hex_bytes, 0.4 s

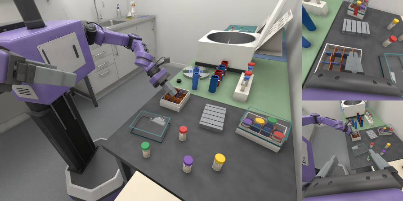R -220 145 304, 54 57 62, 78 -6 -63, 94. L 81 409 587, 63 65 -41, -54 -1 -84, 1. Camera 482, -4 61 79, 100 6 0

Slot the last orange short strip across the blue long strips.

8008008008008008000007B7800841800800800FFD
